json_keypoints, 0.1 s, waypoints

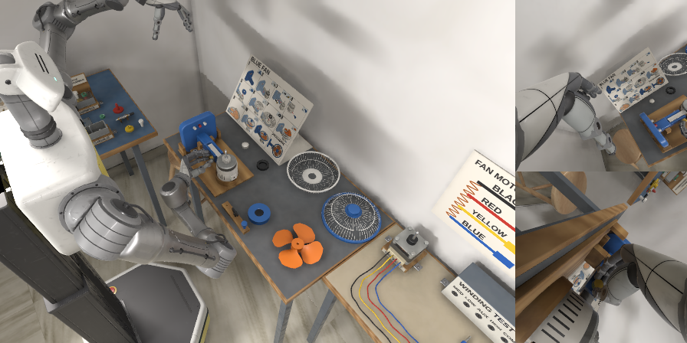R 504 170 877, 100 1 -1, -1 99 -17, 15, tips 16 35 134, 25 67 135, 6 65 135, -11 62 132. L 528 384 1315, 0 0 -100, -100 0 0, 104, tips 9 10 133, 25 -112 135, 7 -113 135, -11 -113 131. Base. Camera 121 -718 1959, 36 52 -77, 83 -56 1
{"right": {"points": [384.1, 169.5, 878.5, 504.2, 153.1, 879.6, 503.9, 187.2, 873.8], "thumb": [16.0, 35.1, 133.9], "index": [24.8, 66.6, 135.0], "middle": [6.4, 65.4, 134.6], "ring": [-11.1, 62.4, 131.6]}, "left": {"points": [528.7, 384.8, 1434.5, 466.6, 384.5, 1314.7, 590.3, 384.5, 1314.4], "thumb": [8.8, 9.9, 133.1], "index": [24.9, -112.5, 134.8], "middle": [6.5, -112.6, 135.3], "ring": [-11.4, -113.3, 131.3]}, "base": [0.0, 0.0, 0.000]}

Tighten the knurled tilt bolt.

{"right": {"points": [384.0, 168.1, 875.5, 504.1, 161.4, 870.0, 503.8, 180.0, 878.7], "thumb": [16.0, 44.5, 131.5], "index": [23.6, 60.6, 133.4], "middle": [6.4, 64.0, 134.1], "ring": [-11.1, 62.8, 131.6]}, "left": {"points": [529.1, 385.4, 1434.0, 467.1, 385.3, 1314.1, 590.8, 385.3, 1313.9]}, "base": [0.2, -0.2, -0.001]}
